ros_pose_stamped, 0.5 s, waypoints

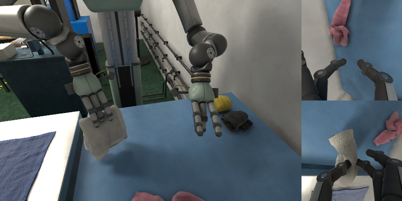R 499 -101 1017, 34 16 -93, 84 39 37, 7, tips 0 -9 144, 23 41 146, 0 15 148, -23 41 146. L 610 212 999, 59 -16 -79, -76 21 -61, 24, tips 0 22 145, 23 -103 129, 0 -20 146, -23 -102 129. Base. Camera 904 4 1378, -77 14 -62, 19 98 -2
right_pose: {position: {x: 0.4992, y: -0.1010, z: 1.0165}, orientation: {x: 0.530, y: 0.826, z: 0.162, w: 0.100}}
right_gripper: {position: 0.0070}
right_thumb: {thumb_x: 0.0000, thumb_y: -0.0095, thumb_z: 0.1440}
right_index: {index_x: 0.0230, index_y: 0.0408, index_z: 0.1465}
right_middle: {middle_x: 0.0000, middle_y: 0.0152, middle_z: 0.1482}
right_ring: {ring_x: -0.0230, ring_y: 0.0405, ring_z: 0.1464}
left_pose: {position: {x: 0.6097, y: 0.2120, z: 0.9988}, orientation: {x: -0.574, y: 0.752, z: -0.255, w: 0.199}}
left_gripper: {position: 0.0244}
left_thumb: {thumb_x: 0.0000, thumb_y: 0.0217, thumb_z: 0.1449}
left_index: {index_x: 0.0230, index_y: -0.1026, index_z: 0.1291}
left_middle: {middle_x: 0.0000, middle_y: -0.0204, middle_z: 0.1464}
left_ring: {ring_x: -0.0230, ring_y: -0.1024, ring_z: 0.1288}
base: {forward: 0.0000, left: 0.0000, turn_left: 0.000}

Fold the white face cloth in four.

right_pose: {position: {x: 0.4987, y: -0.1010, z: 1.0167}, orientation: {x: 0.530, y: 0.826, z: 0.162, w: 0.101}}
right_gripper: {position: 0.0000}
right_thumb: {thumb_x: 0.0000, thumb_y: -0.0054, thumb_z: 0.1423}
right_index: {index_x: 0.0230, index_y: 0.0409, index_z: 0.1464}
right_middle: {middle_x: 0.0000, middle_y: 0.0061, middle_z: 0.1452}
right_ring: {ring_x: -0.0230, ring_y: 0.0406, ring_z: 0.1464}
left_pose: {position: {x: 0.6097, y: 0.2120, z: 0.9985}, orientation: {x: -0.574, y: 0.752, z: -0.255, w: 0.199}}
left_gripper: {position: 0.0249}
left_thumb: {thumb_x: 0.0000, thumb_y: 0.0227, thumb_z: 0.1446}
left_index: {index_x: 0.0230, index_y: -0.1031, index_z: 0.1293}
left_middle: {middle_x: 0.0000, middle_y: -0.0212, middle_z: 0.1462}
left_ring: {ring_x: -0.0230, ring_y: -0.1022, ring_z: 0.1291}
base: {forward: 0.0000, left: 0.0000, turn_left: -0.001}
